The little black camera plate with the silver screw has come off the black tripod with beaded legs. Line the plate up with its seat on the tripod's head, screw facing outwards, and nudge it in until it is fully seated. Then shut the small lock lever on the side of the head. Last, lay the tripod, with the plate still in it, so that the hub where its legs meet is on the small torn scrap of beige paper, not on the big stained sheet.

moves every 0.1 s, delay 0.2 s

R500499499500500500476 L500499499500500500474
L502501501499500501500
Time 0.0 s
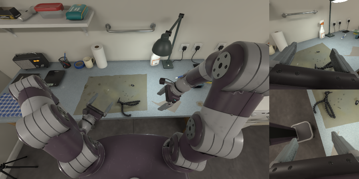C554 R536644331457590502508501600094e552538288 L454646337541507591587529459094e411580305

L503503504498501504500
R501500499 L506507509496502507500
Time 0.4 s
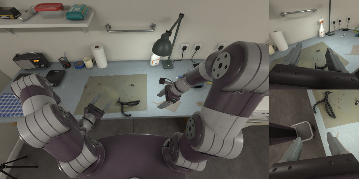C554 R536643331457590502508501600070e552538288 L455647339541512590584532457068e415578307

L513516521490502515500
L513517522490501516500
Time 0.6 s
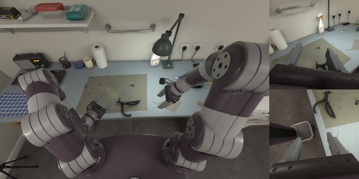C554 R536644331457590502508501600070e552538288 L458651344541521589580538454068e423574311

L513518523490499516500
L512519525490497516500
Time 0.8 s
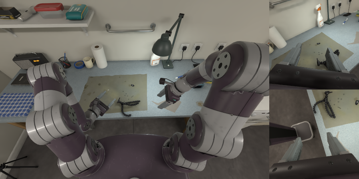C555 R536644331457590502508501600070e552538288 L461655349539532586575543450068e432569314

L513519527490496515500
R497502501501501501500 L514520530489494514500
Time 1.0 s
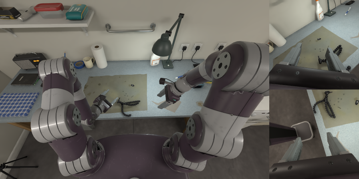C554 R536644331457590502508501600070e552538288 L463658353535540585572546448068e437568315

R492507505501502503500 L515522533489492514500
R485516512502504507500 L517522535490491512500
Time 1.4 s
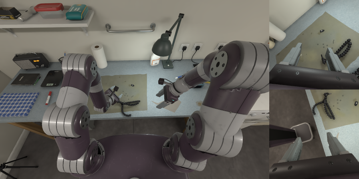C554 R533647334453588505511500599070e552540293 L470668370516559579567553447068e460566318

R469534526504510509500 L520524538490487502500
R469535526504511507500 L520523537491488498500
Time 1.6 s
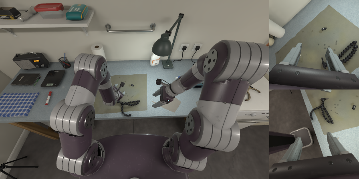C554 R526654339446584509516500599070e552545301 L474674378507565576569552449068e466568320

R469535526503512505500 L521523537492489494500
R470536526501513503500 L521523537492490491500
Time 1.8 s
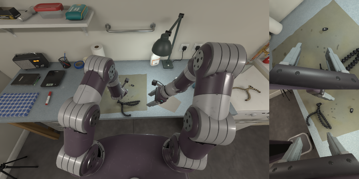C555 R519662345443581515523499597070e550552309 L478679386501570571574547452068e471573323

R470536526500513501500 L522523536492492488500
R471536525500513499500 L521521535492494486500
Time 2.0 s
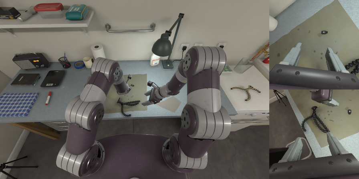C555 R513670351442579520532500595070e546559316 L483684395500574567580540456068e474579326

R473534524499513497500 L520519533492496485500
R479526518499510497500 L518516527492498486500
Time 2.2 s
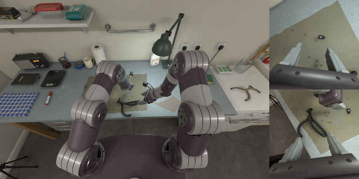C555 R508676355444579523538500592070e544563318 L487688400503577564585532457068e474582328

R487515510500506498500 L513512520494500488500
R493508506500504499500 L510508516496501490500
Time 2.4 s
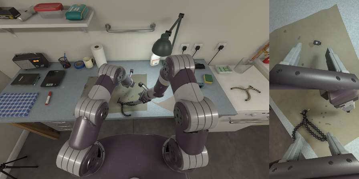C555 R503683360448581527546501589070e538569322 L491692407510580559589519458068e474589331

R496505503500503499500 L509506512497501491500
R497502501 L508505510497501493500
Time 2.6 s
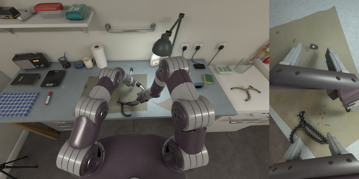C555 R500686362450582528550501587070e534573323 L494695412518582555590509457068e472599332

L505504509498500495500
L502502505499500497500
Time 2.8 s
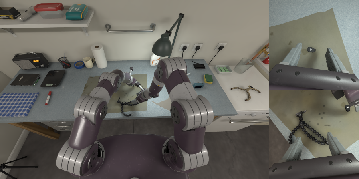C555 R500687363450582529551501586070e533574324 L496697414523582552590503456068e470604332

hold
hold
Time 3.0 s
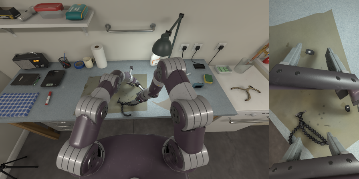C555 R500687363451582529551500586070e533574324 L497697416524582552590501456068e470605333

Re500501502 Le497512493
hold
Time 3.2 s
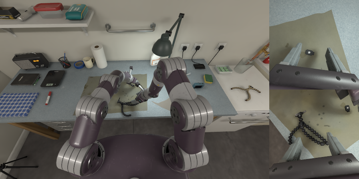C555 R500687363450582529551500586070e533574324 L497697416525582552590500456068e470606333

hold
hold
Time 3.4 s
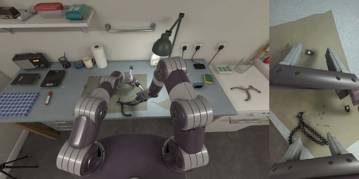C555 R500686363450582529551500586070e533573324 L497696416525582552590500456068e469608331

R500500499
hold
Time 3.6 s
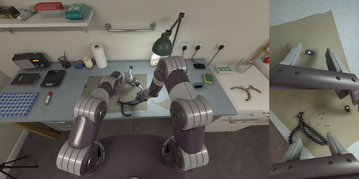C555 R500686363450582529551500586070e533573324 L497696416525582552590500456068e469608331

R500499498 L499498498
L499498497
hold
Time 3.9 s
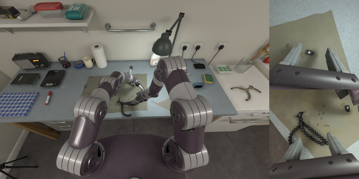C555 R500686363450582529551500586070e533573324 L497696416525582552590500456068e469608331

L500499498
hold
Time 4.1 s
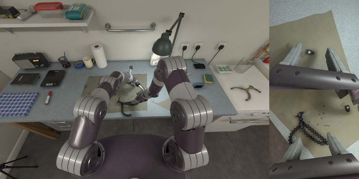C555 R500686363450582529551500586070e533573324 L497696415525582552590500456068e469608331

L500500499500500500474
L499503499
L498507500
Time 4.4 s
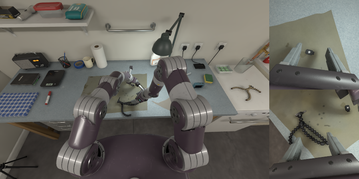C555 R500686363450582529551500586070e533573324 L497696415525582552590500456068e469608331

L496513502
L495519503
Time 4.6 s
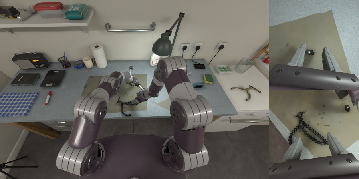C555 R500686363450582529551500586070e533573324 L497697415525582552590500456042e469608331

L495518503
L496513502
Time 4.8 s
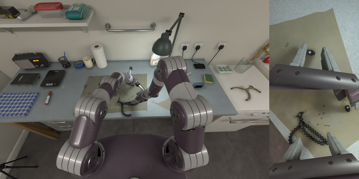C555 R500686363450582529551500586070e533573324 L496701416525582551590500456042e469614332

L498506500
hold
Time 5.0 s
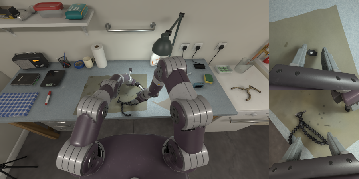C555 R500686363451582529551500586070e533573324 L495705417525582551590500456042e468617332

hold
hold
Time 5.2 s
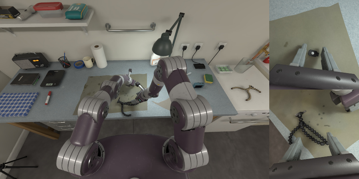C555 R500686363451582529551500586070e533573324 L495706417525582551590500456042e468618332

L499499499500500500472
L499500499
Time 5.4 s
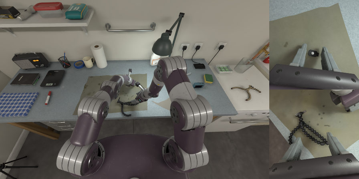C555 R500686363450582529551500586070e533573324 L495706417525582552590500456042e468618332

L500501499
L500501499
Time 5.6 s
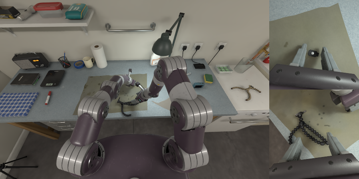C555 R500686363450582529551500586070e533573324 L495706417525582551590500456018e468618332

hold
L499501499
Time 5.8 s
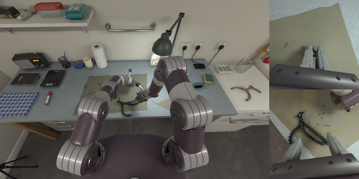C555 R500686363450582529551500586070e533573324 L495706417525582551590500456014e468618332

L500502499
L500503499
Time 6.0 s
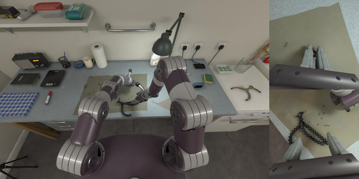C555 R500686363450582529551500586070e533573324 L495707417525582551590500456014e468619332

L500502499
L499502498
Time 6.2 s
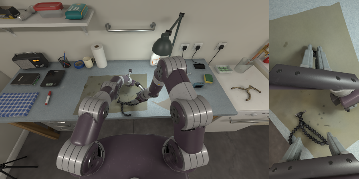C555 R500686363450582529551500586070e533573324 L495708418525582551590500456014e468620332

L499502498
L500502499
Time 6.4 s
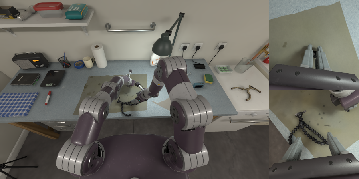C555 R500686363450582529551500586070e533573324 L495708418525582551590500456014e468620332

L500502499
hold
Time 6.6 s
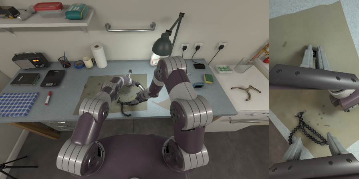C555 R500686363450582529551500586070e533573324 L495709417525582551590500456014e468621332

L500499498
hold
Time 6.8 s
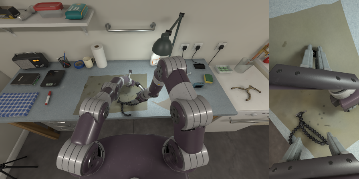C555 R500686363450582529551500586070e533573324 L495709418525582552590500456014e468621332

hold
hold
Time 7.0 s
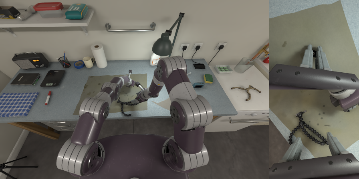C555 R500686363450582529551500586070e533573324 L495709418525582552590500456014e468621333

L499499498
hold
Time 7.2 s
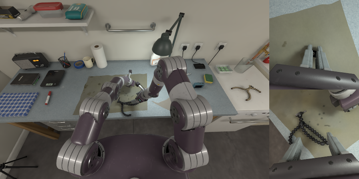C555 R500686363450582529551500586070e533573324 L495709418525582552590500456014e468621332

L499499499500500500486
hold
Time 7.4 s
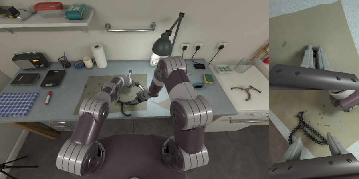C555 R500686363450582529551500586070e533573324 L495709418525582552590500456014e468621332

hold
L500499498
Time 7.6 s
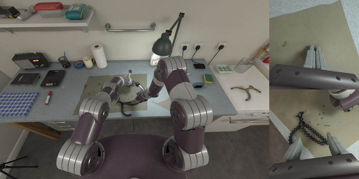C555 R500686363450582529551500586070e533573324 L495709418525582551590500456004e468621332

hold
hold
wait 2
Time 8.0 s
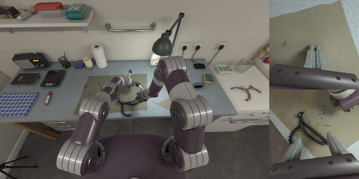C555 R500686363450582529551500586070e533573324 L495709417525582551590500456004e468621332

L499492498
L498485497501500501500
L494477495503500504500
L489473491505501507500
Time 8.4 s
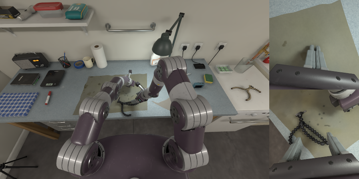C555 R500686363450582529551500586070e533573324 L495708417525582551590500456004e468620332

L483474486508501510500
L479478483510501513500
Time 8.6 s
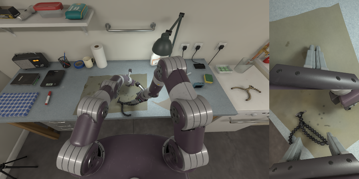C555 R500686363450582529551500586070e533573324 L494704417523581553590503456004e468614331

L477482481511501514500
L476485480511502514500
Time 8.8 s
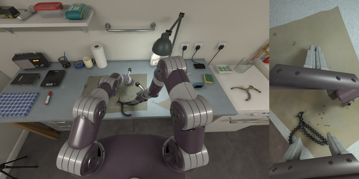C555 R500686363450582529551500586070e533573324 L489697413516579559589515456004e469602329

L475489479512503514500
L475493479512504514500
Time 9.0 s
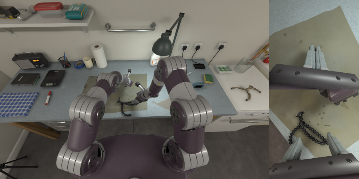C555 R500686363450582529551500586070e533573324 L486694411511576564587524457004e469598329

L476496479512505514500
R499499499 L476497479511506513500
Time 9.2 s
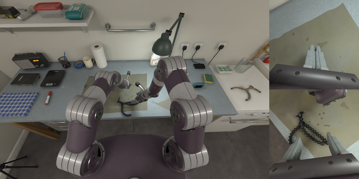C555 R500686363450582529551500586070e533573324 L481692406505571570583536457004e469594327

R493501499 L476498478511507512500
R485504498 L476498477511509512500
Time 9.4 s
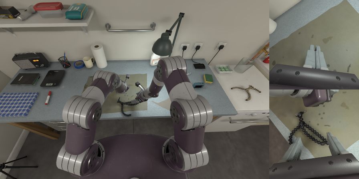C555 R500686363450582529551500586070e533573324 L475691401500564577575551458004e467593325

R473508498 L476498476511510511500
R463510497 L476497476510512509500
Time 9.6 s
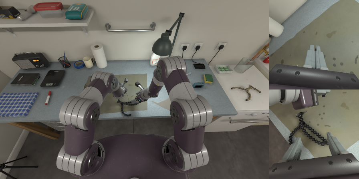C555 R497687363450582529551500586070e531574324 L469691396499558582568560458004e464593323

R459511497 L476498476509513508500
R459511498 L476498474509515507500e465508500
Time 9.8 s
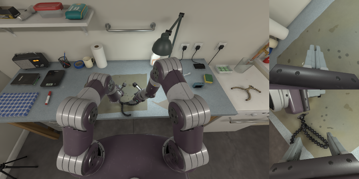C555 R493688363450582529551501586070e528575324 L465690393500553585561567458004e462594323

R469508498 L477498474508516505500
R480505498 L478499473507517504500
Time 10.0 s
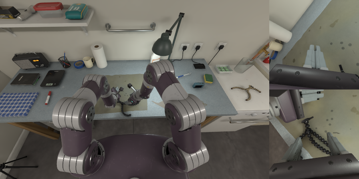C555 R482691362451582529551501586070e519580323 L459690386507546588551575457004e453596322

R491502498 L479499472505518502500
L479498472504518500500
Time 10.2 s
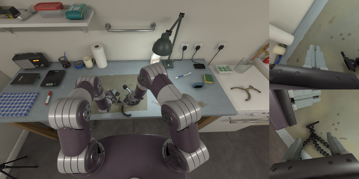C555 R476693362451582529551500586070e516582322 L455690381516542589543579455004e444597321

L480498473504518499500
L480499473503519498500
